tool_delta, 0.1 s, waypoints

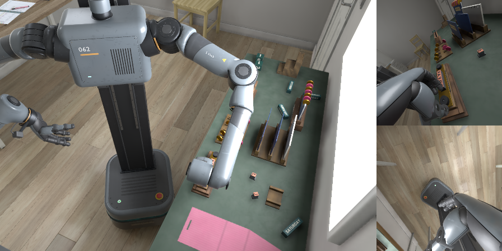R -425 794 669, 89 39 23, -43 89 14, 96, tips 17 -13 122, 29 106 123, 6 107 125, -18 107 121. L 80 935 575, 0 100 0, -17 0 -99, 36, tips 17 -21 124, 26 -73 125, 6 -73 125, -13 -41 62. Base. Camera 1009, 1 74 67, 100 -2 0

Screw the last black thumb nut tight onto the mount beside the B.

R500500500499500499500t500500500 L500500499500500500499t500500500i500500500m500500500r500502504 B499500500
